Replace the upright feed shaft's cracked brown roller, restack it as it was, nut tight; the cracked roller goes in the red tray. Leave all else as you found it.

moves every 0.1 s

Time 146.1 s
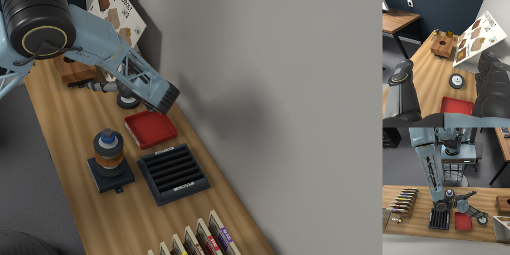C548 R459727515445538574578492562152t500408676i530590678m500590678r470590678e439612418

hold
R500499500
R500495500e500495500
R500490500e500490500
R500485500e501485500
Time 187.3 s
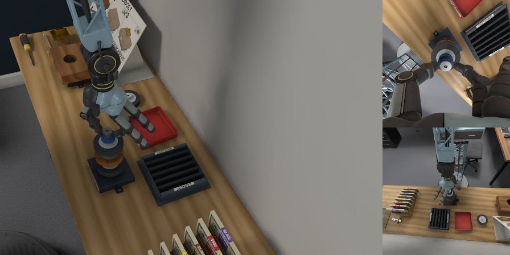C548 R458731457500600500594500466035t500470676i530625657m500528678r470624657e431549446

R500500500501554500500
R500500500501554500500e496501510
R500500499500553500500
R500500499500553500500
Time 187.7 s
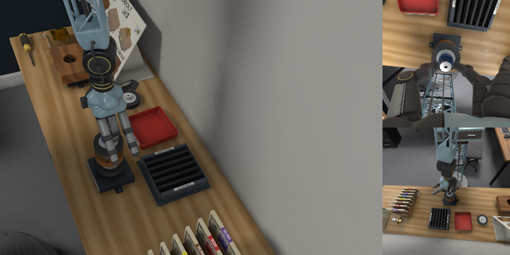C548 R459731456500600500541500409035t500470676i530625657m500528678r470624657e429549451

R499500501500553500500
R499500500500553500500
R500500500501553500500
R500500500501553500500e491503516
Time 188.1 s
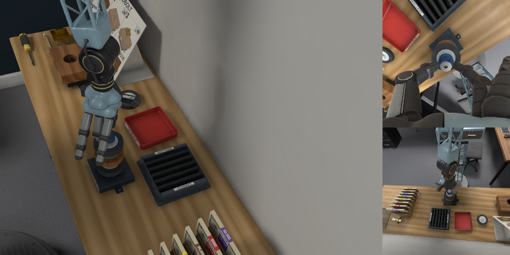C548 R458731457500600500464500407035t500470676i530625657m500528678r470624657e425550458

R500500499500553500500
R499500500500537500500
R499500501500516500500
hold
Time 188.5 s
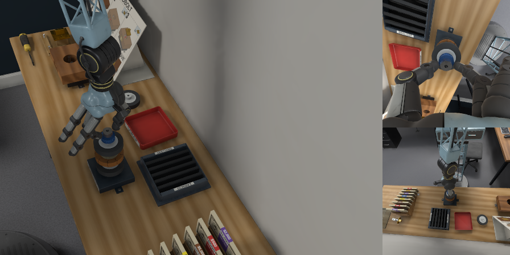C548 R458731457500600500421500439035t500470676i530625657m500528678r470624657e421551465

hold
R501501500500497500500
R501501500500496500500t500503500m500496500
Rt500504500m500495500
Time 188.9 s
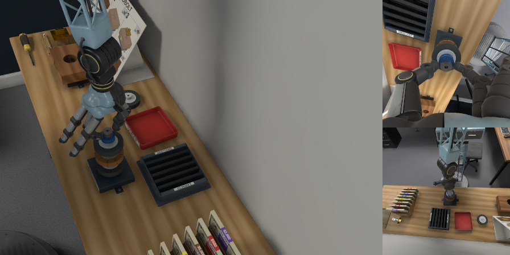C548 R458731457500600500423500436034t500470676i530625657m500528678r470624657e422552464

Rt500504500
Rt500504500m500495500
Rt500504500m500495500
Rt500504500
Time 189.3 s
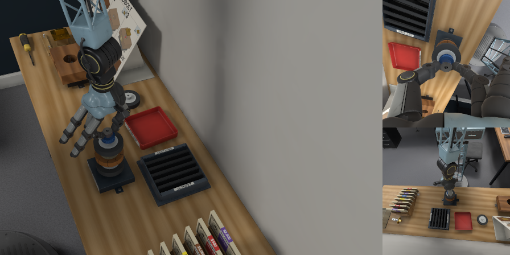C548 R459731457500600500423500436026t500474676i530625657m500523678r470624657e422552464

R500500500500496500500t500502499m500495498
R500500500499477500500t500509497i500497503m500484494r500497502
R500500500499458500500t500516494i500493506m500474489r500493506
R500500500500448500500t500518493i500492506m500473488r500493506
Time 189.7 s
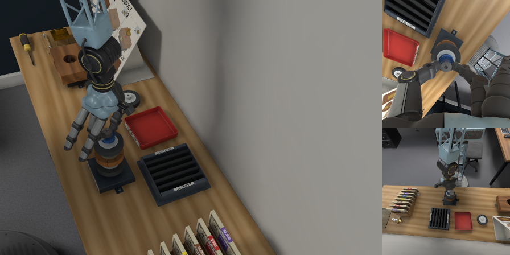C548 R458731457500600499447500415022t500476675i530622659m500521678r470621660e423551462

R500499500500446500500t500519493i500492506m500472488r500492506
R500499500500446500500i500492506r500492506
R500499500500446500500i500492505r500492506
R500499500500446500500i500492505r500492505
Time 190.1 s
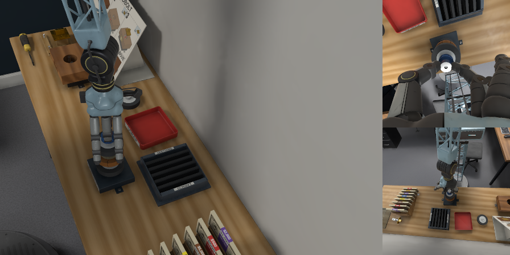C548 R459731457500600500524500403021t500476675i530612667m500520677r470612667e428550453

R500499500500447500500i500492505r500492505
R500499500500447500500i500492505r500493504
R500499500500446500500i500492505r500493504
R500499499500446500500i500492504r500493503
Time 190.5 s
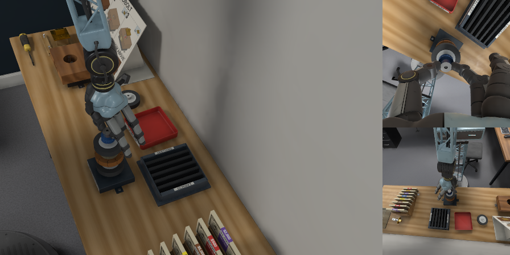C548 R458731457500600500586500449021t500476675i530603673m500520678r470604672e431549447

R501499499500447500500
R501499499500447500500i500495502r500495502
R501499499500447499500i500496502r500496502e507500483
R501499499500447499500
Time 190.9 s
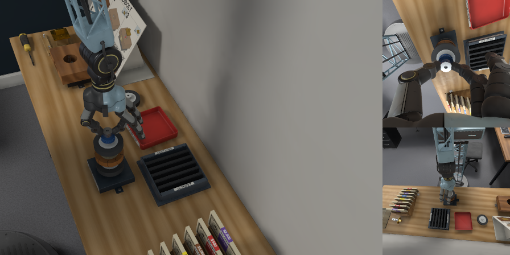C548 R458731457500600500597500525021t500476675i530596675m500520678r470597675e433550441

R501499499500447500500
R501499499499446500500
R501499499500446499500
R501499499500447499500
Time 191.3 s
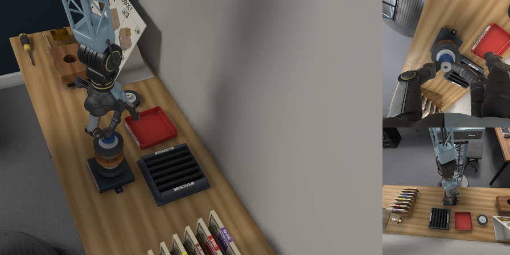C548 R458731457500600500549500587021t500476675i530594677m500520678r470595676e436550434

R501499499500447500500
R502499499499446500500
R502499500500446500500
R501499500500447500500
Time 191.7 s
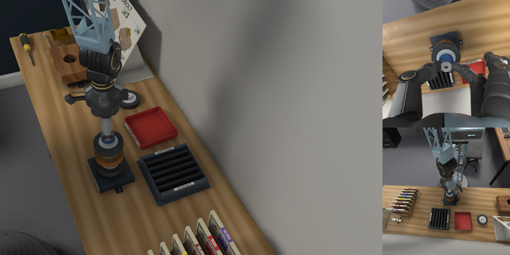C548 R458731456500600500472500596021t500477675i530594677m500521678r470595676e441552425

R502499500500447499500
R501499500500449499500e512508471
R501499500500451500500
R502499500500452500500
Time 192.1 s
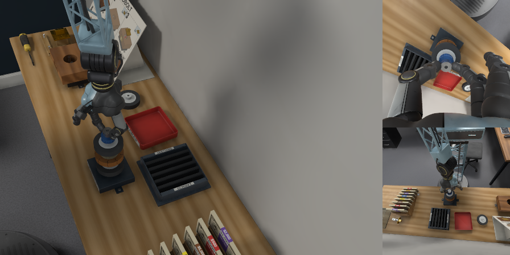C548 R459731456500600500419500558021t500477675i530594677m500521678r470595676e446555412

R501499500500453500500
R500499500500454499500
R501499500500455499500
R500499500500455500500
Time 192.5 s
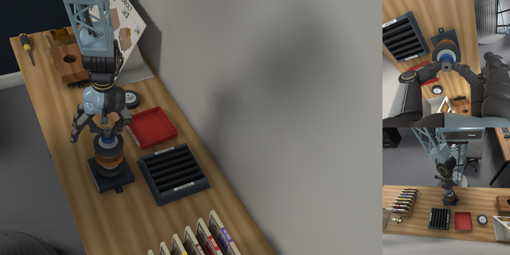C548 R459731456500600500401500485021t500477675i530594677m500521678r470595676e449559404

R500499500500456500500
R500500499500457500500
R500499500500468500500
R500497500500485500500
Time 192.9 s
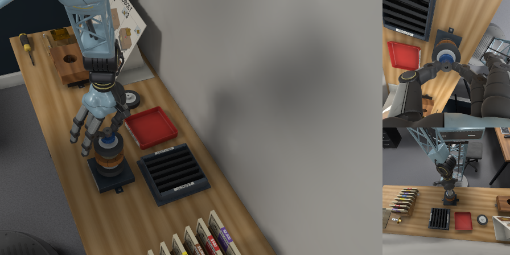C548 R459731456500600499426499432020t500477675i530594677m500521678r470595676e451562397

hold
hold
hold
R500498500
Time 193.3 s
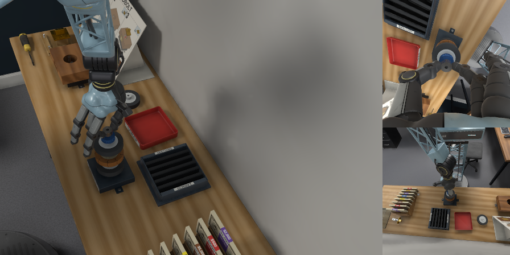C548 R459730456500600500429499430020t500477675i530594677m500521678r470595676e451562397

R499489500
R501481498500503500500e489488489
R509478492500517500500e485485487
R519481486500533500500e485485488
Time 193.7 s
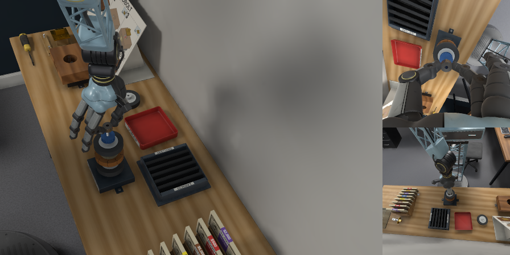C548 R460724455500600499422500438020t500477675i530594677m500521678r470595676e447557393

R527490482500542500500e490490492
R530500479500543500500
R531507478501543500500
R532508478500543500500
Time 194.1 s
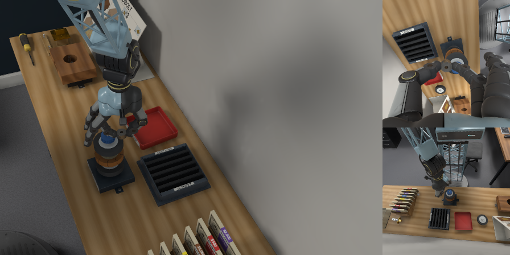C548 R472723446500600500400500495020t500477675i530594677m500521678r470595676e444555391

R531508478500542500500
R531508478500542500500
R531510477500542500500
R531511478500543500500
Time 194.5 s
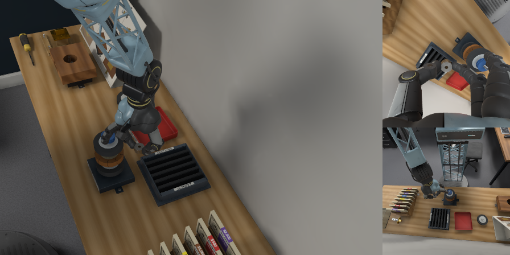C548 R485727436499600500416499555020t500477675i530594677m500521678r470595676e446558391

R530513479500543499500
R529515479500542499500e510512506
R527519480500542500500
R525522481500542500500
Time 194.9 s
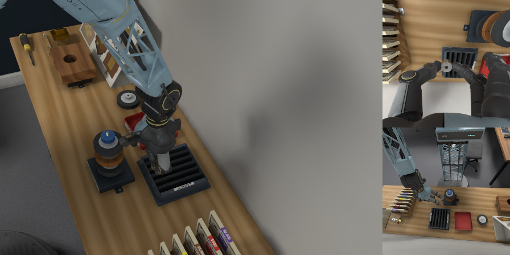C548 R497733427500600500465500594020t500477675i530594677m500521678r470595676e451563393

R523525483500542500500
R521527485500543500500
R519530487500543500500
R517533488500542499500
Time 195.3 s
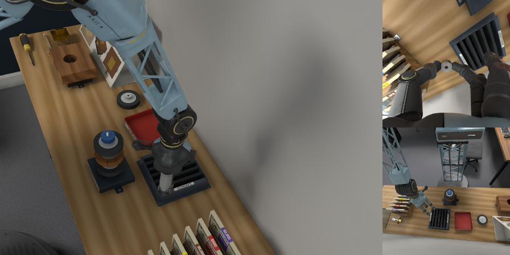C548 R505745420499600500527500596020t500477675i530594677m500521678r470595676e458572398

R513535491500542499500
R510536493500542500500
R507537494500542500500
R505538495500542500500
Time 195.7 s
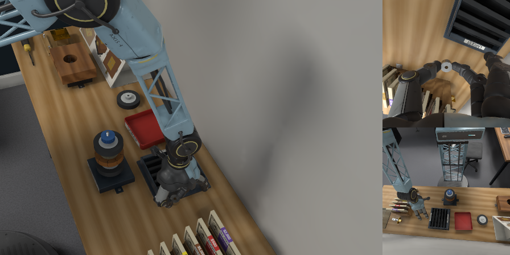C548 R510761417499600500579500562020t500477675i530594677m500521678r470595676e465584406

R503537498500537499500t500517493m500471486
R501535499500529499500
R500528500500516500500
R499520500500505500500
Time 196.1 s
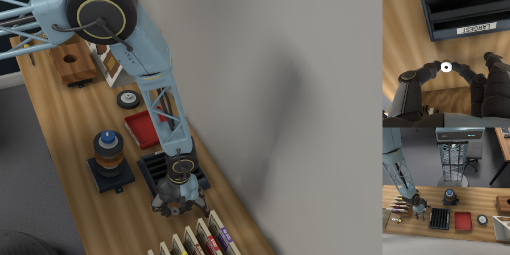C548 R511775416499600500597501524020t500477675i530594677m500521678r470595676e471597411

R500510500
hold
hold
hold
hold
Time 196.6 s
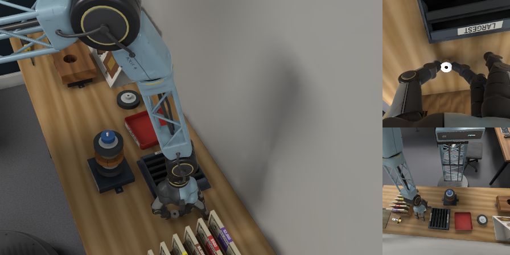C548 R511778416500600500597500524020t500477675i530594677m500521678r470595676e471599412

R499503500
R499506500
hold
hold
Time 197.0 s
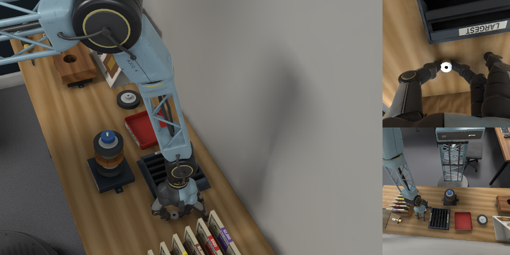C548 R511780416500600500597500524020t500477675i530594677m500521678r470595676e472601412

hold
hold
R500501500t500513495m500478491
R500502500t500504499m500492498
R500502500t500499500m500501500
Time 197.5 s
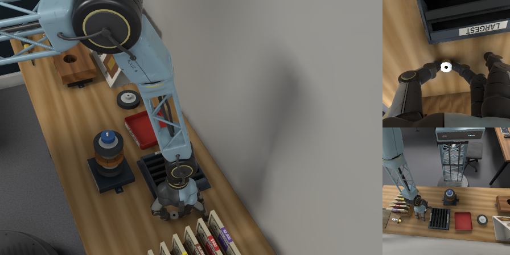C548 R511780416500600500597500524021t500477675i530594677m500521678r470595676e472601412

hold
Rt500499500
R500499500m500500499
R500491500t500497500m500502500
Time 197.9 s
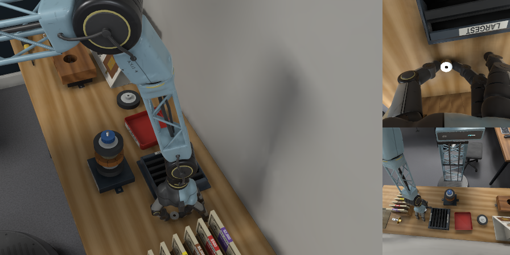C548 R511780416500600500597500524025t500475676i530594677m500524678r470595676e472601412

R500480501500502499500t500493500i500510495m500507500r500510495
R498468502499511497500t500489500i500517491m500510500r500519490
R494460503498522495500t500488500i500517490m500512500r500520488
R489454508498530493500t500489500i500516489m500510500r500516489
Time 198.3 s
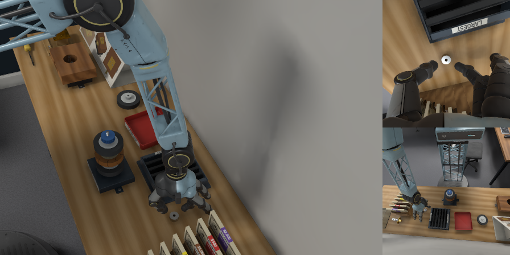C548 R510771416503600499599497513039t500468676i530606671m500530678r470608670e467589417

R482453512499535492500t500493500i500514489r500511491
R475456517500537491500i500512491r500512490
R471461520501537490500i500508494
R467466524502537489500i500504497r500505496
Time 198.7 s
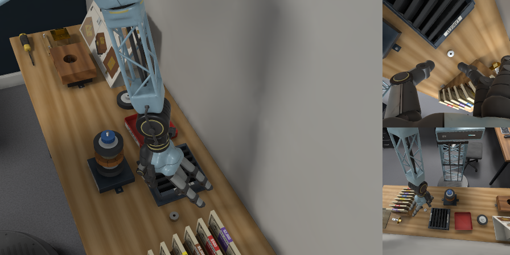C548 R501750423516599493589483457055t500460676i530624658m500538678r470622659e454571435

R464469526503536489500i500501499r500502498
R462473527505536489500
R461476528506536488500
R460479528507535488500r500501499
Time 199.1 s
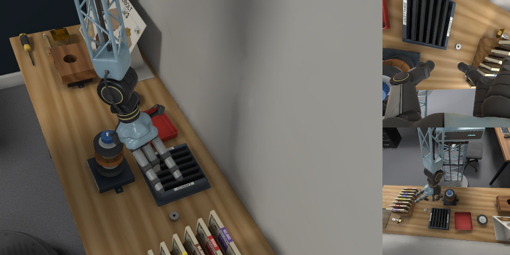C548 R489739433526596489556475421056t500460676i530624657m500538678r470624658e438559450

R459480529507534487500
R459481529508534487500e467484524
R459481529510534486500e469485520
R458483530511533485500
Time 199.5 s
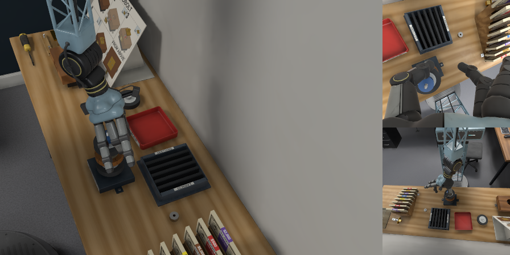C548 R470729448539590482497481402056t500460676i530624657m500538678r470625657e425551459

R460489528512531485500
R471506521510524488500
R483523513507516492500
R494527506504508496500
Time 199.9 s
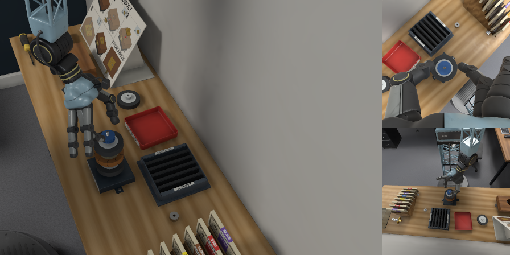C548 R458728456547585478462497408056t500459676i530624657m500538678r470625657e423555467

R498521503
R499511500
R500504500500500501500
hold
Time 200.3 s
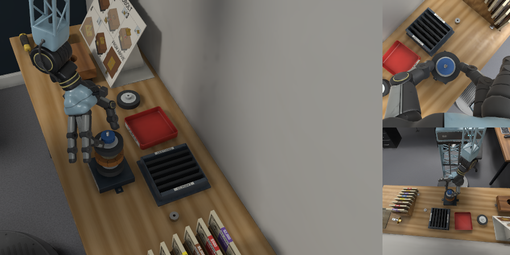C548 R457736457548585477458500409056t500459676i530624657m500538678r470625657e428561470

hold
R500500500t500502500m500498500
R500501500t500505500m500495500
hold
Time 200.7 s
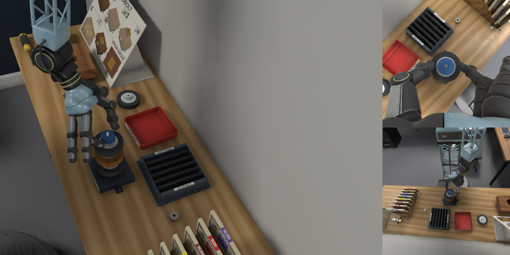C548 R457736458548585477458500409053t500461676i530624657m500537678r470625657e428561470

Rt500505500m500495500
R500500500t500505500m500495500
Rt500505500m500495500
Rt500505500m500495500
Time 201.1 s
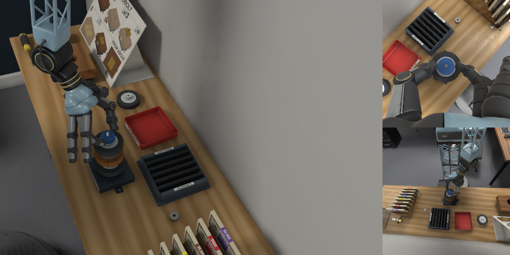C548 R457736458548585477458500409041t500466676i530624657m500531678r470625657e428561470

Rt500505500m500495500
Rt500501500m500499500
Rt500504499i500498502m500492498r500498502
Rt500508497i500493506m500485495r500493506
Rt500512496m500481493
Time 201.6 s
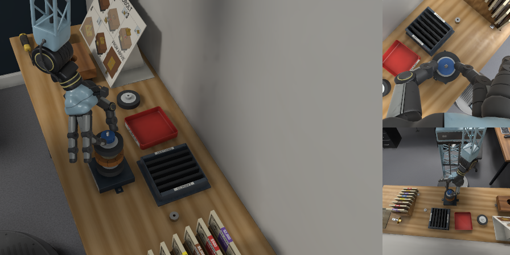C548 R457736458548585477458500409036t500469676i530623659m500528678r470623659e428561470

Ri500492506m500483494r500493506
Rt500512497i500492506m500482495r500492506
Ri500506495r500505496
Ri500507495r500503497
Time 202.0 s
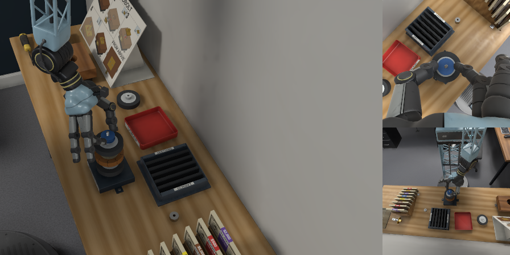C548 R457736458548585477458500409035t500469676i530614665m500527678r470615665e428561470

hold
Ri500504497r500503497
Ri500502498r500506494
Rr500506495
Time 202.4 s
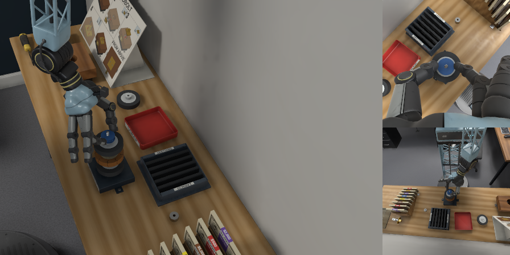C548 R457736458548585477458500409035t500469676i530622659m500528678r470620660e428561470

Ri500502498r500503497
hold
hold
hold
R500492500
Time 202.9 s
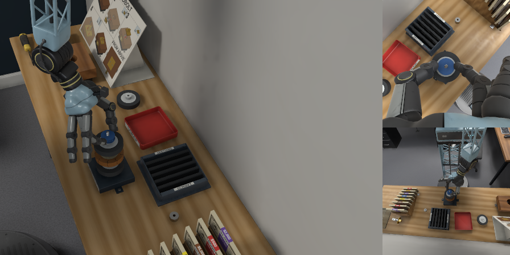C548 R457736458548585477458500409035t500469676i530625657m500528678r470624657e428561470

R500483500
R500476499
R499473501500499500500
R495475512500492500500
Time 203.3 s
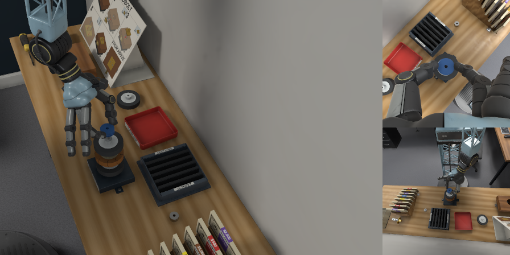C548 R457727458548585478458500409035t500469676i530625657m500528678r470624657e421552466

R489481524500485500500
R485493533500482500500
R484503537500482501500
R485509539500481501500
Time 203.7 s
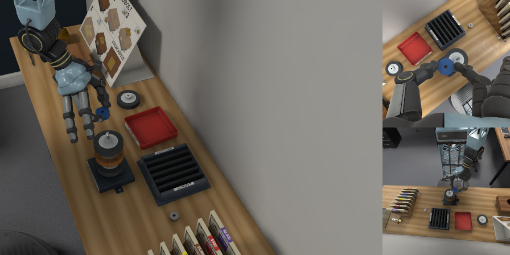C548 R452723471551585490481500402035t500469676i530625657m500528678r470624657e415548467

R484511538500481500500
R483514537500481500500
R484516537500481501500
R486519536500481501500
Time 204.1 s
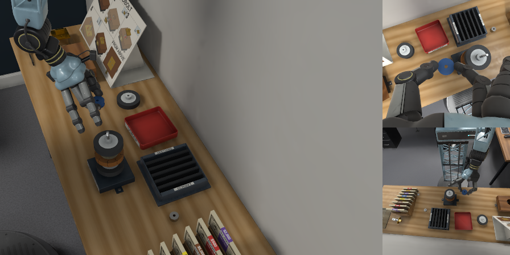C548 R446728485552585502505499400035t500469676i530625657m500528678r470624657e416554474

R487521534501481501500
R487526531501481501500
R488529529501481501500
R490533525500481501500
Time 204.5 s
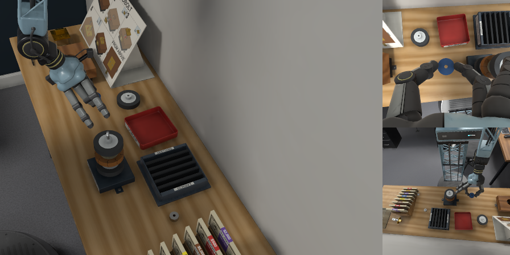C548 R441738499549586515532499405035t500469676i530625657m500528678r470624657e421565481

R491536521500482501500e519537516
R493539517501482501500e523541514
R495540514501481501500e526543509
R497542509501481501500
